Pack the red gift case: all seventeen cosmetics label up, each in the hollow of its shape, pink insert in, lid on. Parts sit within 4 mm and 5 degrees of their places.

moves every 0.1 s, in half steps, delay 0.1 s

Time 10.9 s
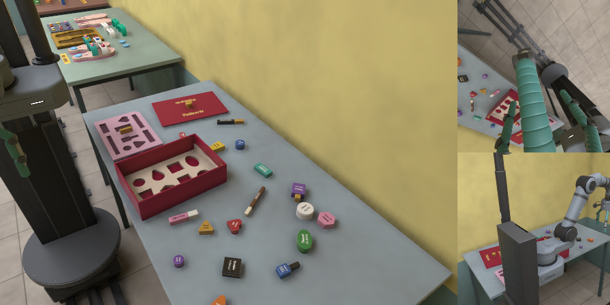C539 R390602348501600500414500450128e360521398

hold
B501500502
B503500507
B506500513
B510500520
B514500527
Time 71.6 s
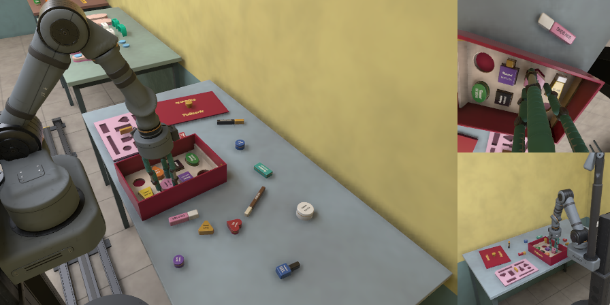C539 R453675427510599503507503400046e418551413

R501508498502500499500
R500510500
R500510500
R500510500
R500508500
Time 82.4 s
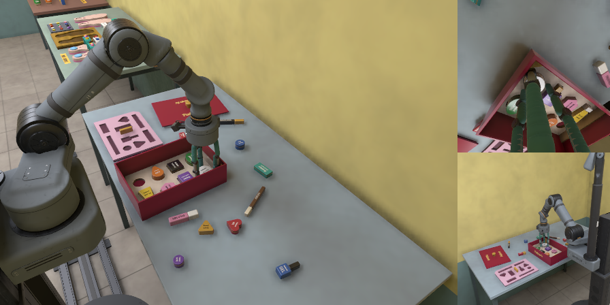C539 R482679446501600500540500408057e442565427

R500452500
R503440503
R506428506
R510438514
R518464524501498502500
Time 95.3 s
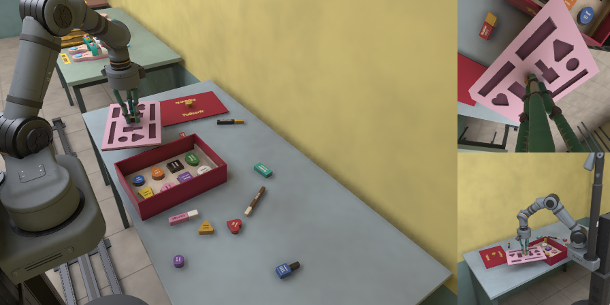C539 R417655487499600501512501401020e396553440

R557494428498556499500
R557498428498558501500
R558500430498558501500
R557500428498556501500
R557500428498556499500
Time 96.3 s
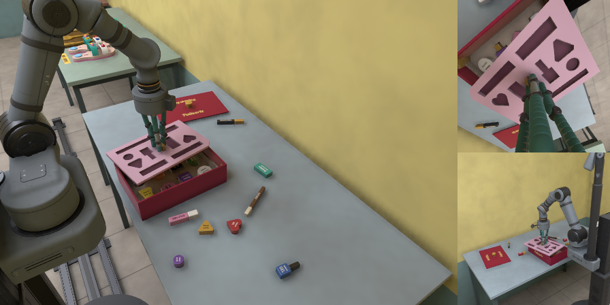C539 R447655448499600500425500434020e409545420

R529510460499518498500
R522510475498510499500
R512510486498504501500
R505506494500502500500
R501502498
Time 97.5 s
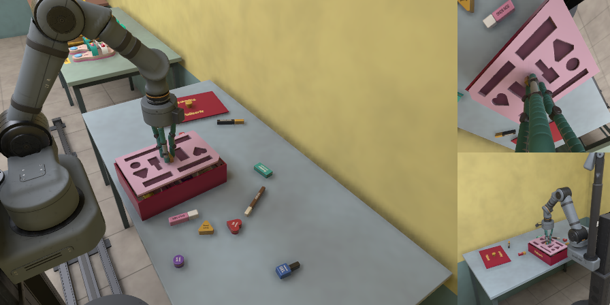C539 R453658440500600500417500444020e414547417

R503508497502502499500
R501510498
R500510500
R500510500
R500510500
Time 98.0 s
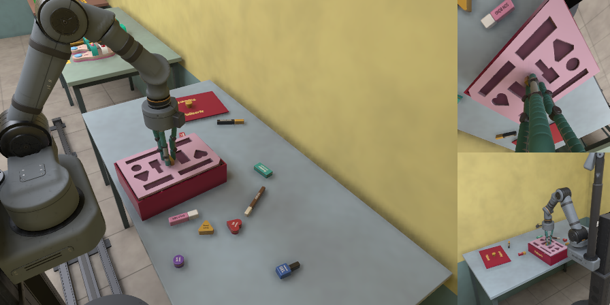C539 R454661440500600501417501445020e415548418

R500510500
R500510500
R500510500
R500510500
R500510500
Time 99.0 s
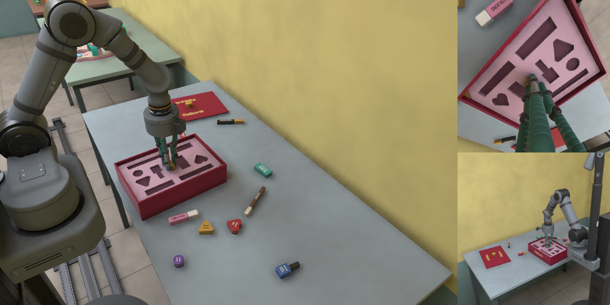C539 R454667440500600501417501445020e418550419

R500510500
R500510500
R500510500
R500508500
R500508500
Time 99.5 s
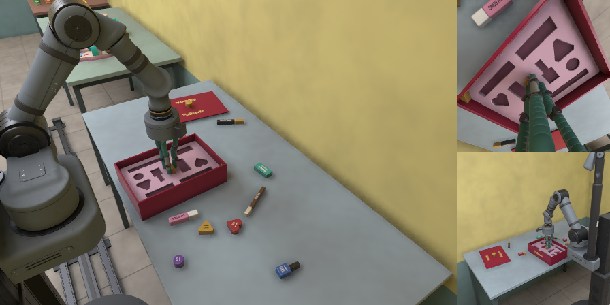C539 R454670440500600501417501445020e420552420

hold
R500498500
hold
hold
hold
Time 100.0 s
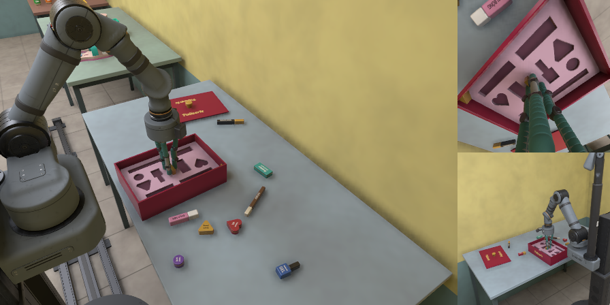C539 R454671440500600501417501445020e420552420

hold
hold
R500500500500500500510
R500500500500500500509
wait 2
R500498500
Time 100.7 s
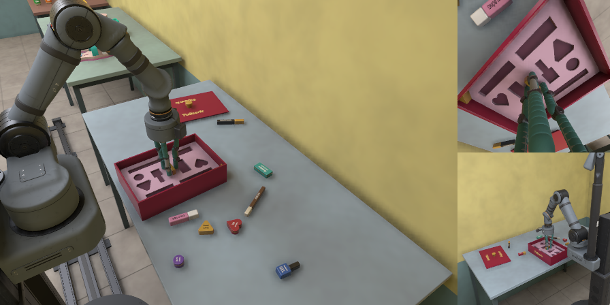C539 R454671440500600501417501445029e420552420

R500488500
R500476500
R500466500
R504460501
R522468504
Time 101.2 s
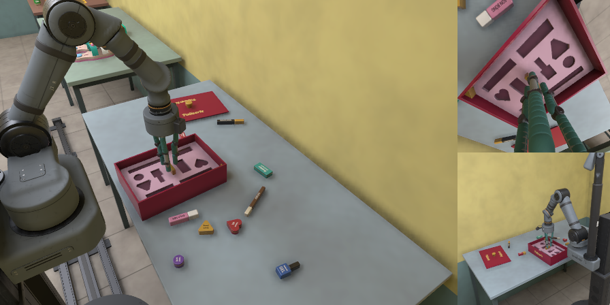C539 R454665440500600501417501445029e418550419

R544478507501498502505
R577488512
R603494517498496501515
R619498520498494501500
R626500522500494500518
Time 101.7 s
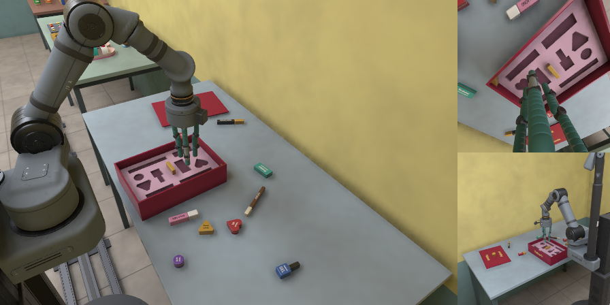C539 R472660443499600500418500443041e427551421

R630500523502494499500
R630502521501494498507
R630504521501494498500
R630506523501494498500
R625518520
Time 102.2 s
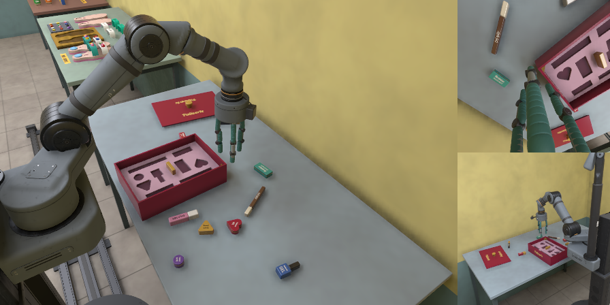C539 R503660448499600499421499438057e455563426

R615534519502496499500
R586550515
R555560510503498497500e547566504
R525550507
R508532506
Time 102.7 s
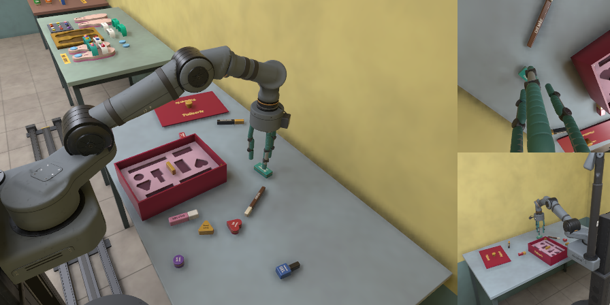C539 R530672451498600499423498436057e479582428

R503516503
hold
hold
hold
hold
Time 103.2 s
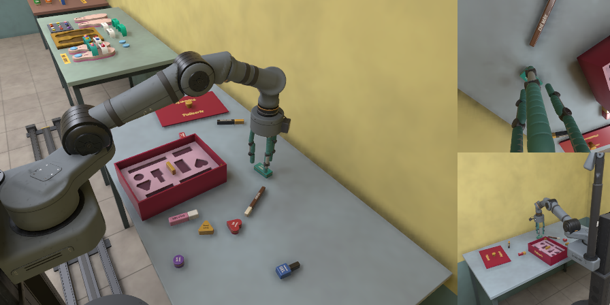C539 R531674452500600500423500436057e479585428

hold
R500512500
R499522498
R498526499
R499524498
R499520498
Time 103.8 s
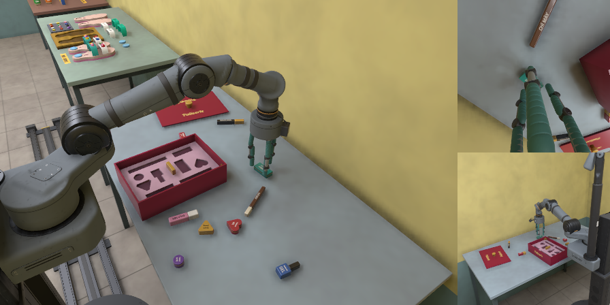C539 R530678452500600500423500436057e479586428

R501516498500500500483
hold
R500502500
hold
hold
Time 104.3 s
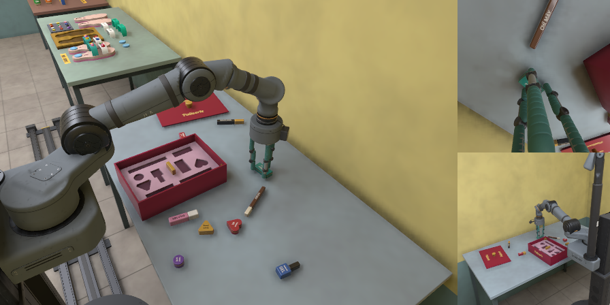C539 R530681451500600500423500436045e480588429

hold
R500498500500500500494
R500486500
R498468501
R487440498
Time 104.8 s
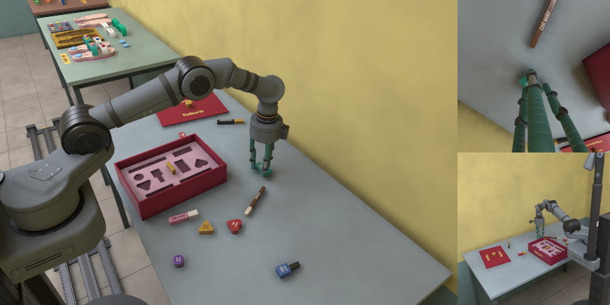C539 R530680452500600500423500436044e480588429

R468418497
R436414495498502501500
R407426491
R382448490498504501500
R369468488499506502500
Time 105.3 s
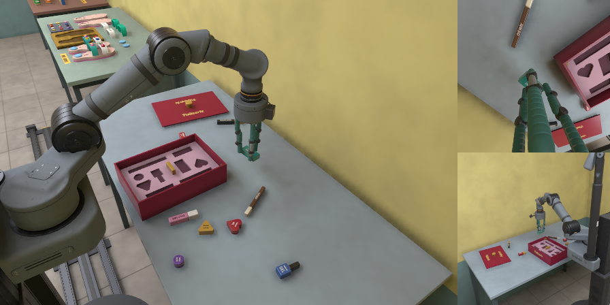C539 R518662450501600501423501437044e466570427

R360486486499508502500e386446491
R360498486497508503500e388456490
R360506486497506503500e394464488
R366514487496506501500
R384524489
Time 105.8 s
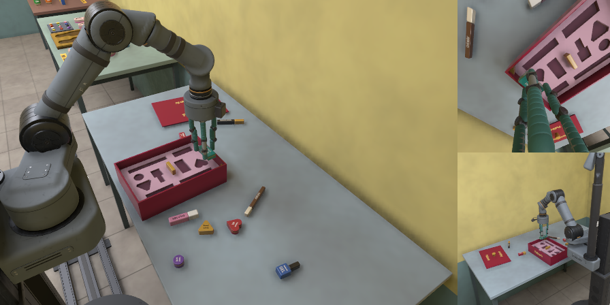C539 R479658447501600501419501442044e436555424

R410532492499504502500
R446532495
R476526497
R491516499
hold
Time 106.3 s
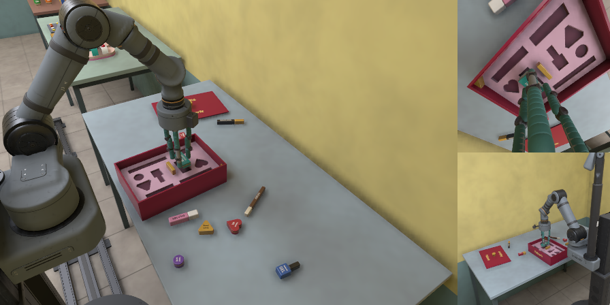C539 R462665446500600500417500444044e424553423

hold
R500500500
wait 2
R500502500
R500506500
R500510500
R502510499
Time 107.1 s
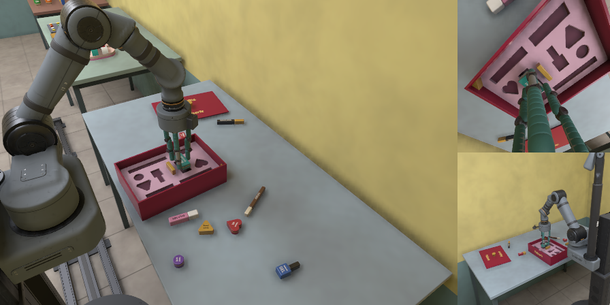C539 R462667446500600500417500444044e424553424

R502510499
R502510499
R500512500
R498510501
R500508500
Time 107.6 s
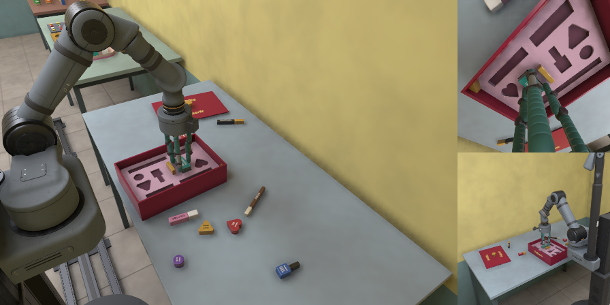C539 R462670446500600500417500444044e426555424

hold
R500500500
hold
hold
R500500500499500498510
hold
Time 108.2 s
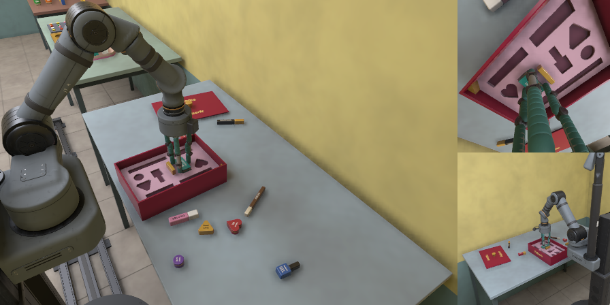C539 R462671446500600500417500444044e426555425

hold
hold
R500494500
R500484500
R500472500
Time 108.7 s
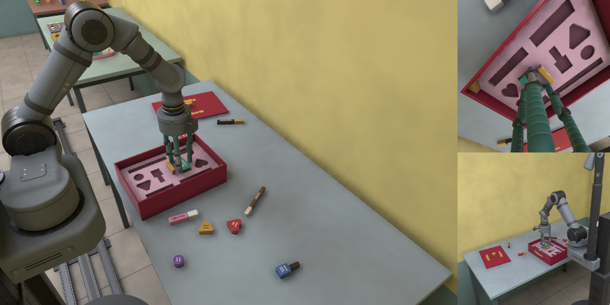C539 R462670446501600500417500444054e425555424

R500462500
R504462493
R509472476
R521484452501502502497
R534490425
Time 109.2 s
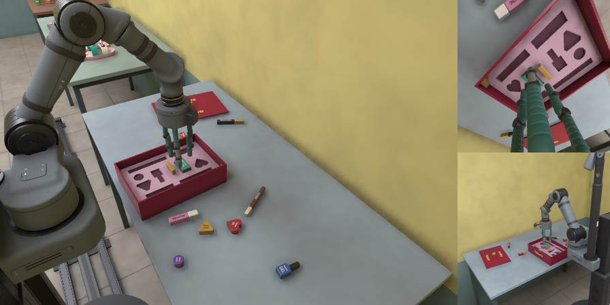C539 R463661442501600500417501444054e422551421

R544492403500502500491
R548496391500502500500
R549500387500502500494
R552504384498502501500e539508450
R551514386498502501500
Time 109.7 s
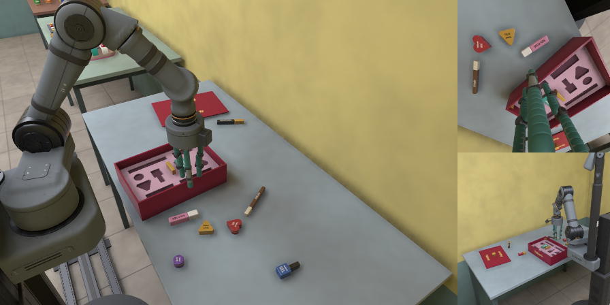C539 R474660418501600501416501446042e429548409

R546528392
R540542411498502501500
R529554437
R516552464
R507538483499500498500
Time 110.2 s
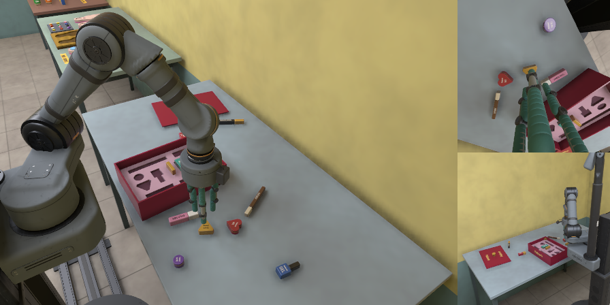C539 R485670391499600500415499447042e443554397

R503522497
hold
hold
R500500500
hold
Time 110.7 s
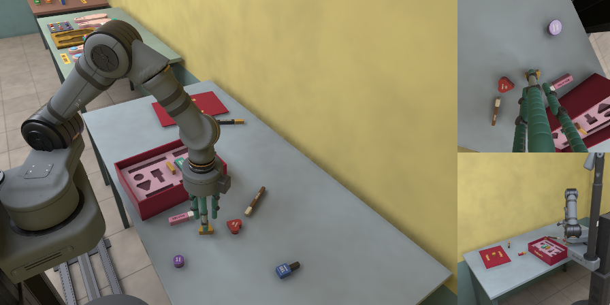C539 R486674390500600500415500447042e447557396

hold
hold
R500510500500498500500
R499520498500496500500
R499526498
R500526500
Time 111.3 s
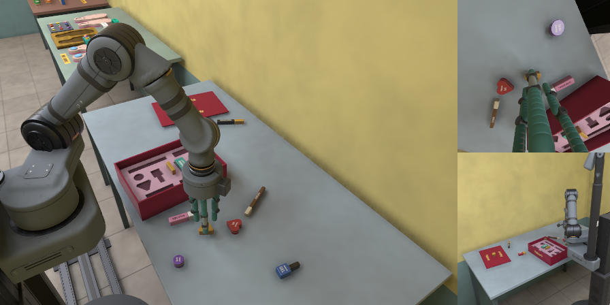C539 R486677390500600500416500445042e448558396

R500522500
R500516500500500500483
hold
hold
hold
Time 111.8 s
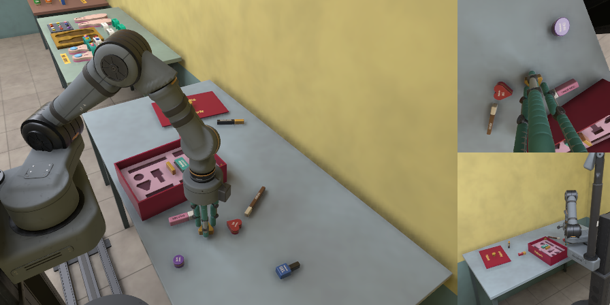C539 R486681390500600500416500445033e450561395

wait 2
R500498500500500500494
R500486500
R498472501500498500500
R494446506500494500500
R483426512500490500500
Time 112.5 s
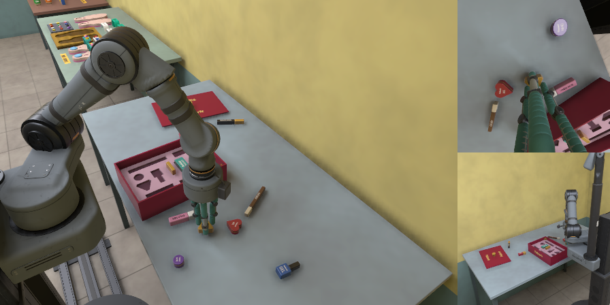C539 R486679390500600500416500445029e449559395

R463422524500478500500
R448430535501464502500
R432446546499444502500e417466523
R424464553499428502500
R420480552501420502500
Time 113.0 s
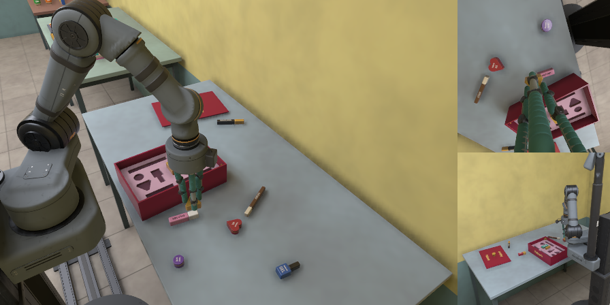C539 R477661396501600500430501429029e431547400

R423490551501418502500
R425498550501416502500
R425500550501418502500
R423502551501420502500
R423506551500426500500
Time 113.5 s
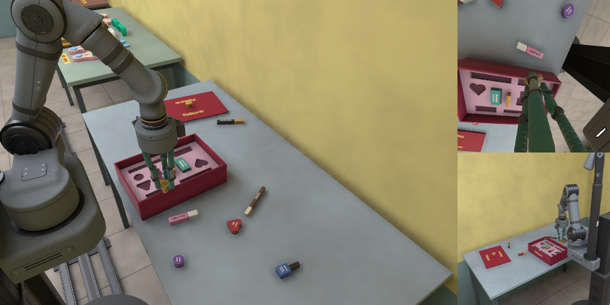C539 R457657410501600500498500400029e413542405

R431510548500438500500
R439514542501454502500
R459522529501472502500
R476528516501486502500
R488528508501494502500
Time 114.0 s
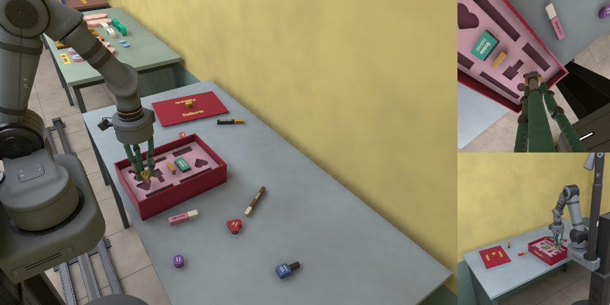C539 R438661423501600499553499415029e403541408

R497524503
R500516500
hold
hold
hold
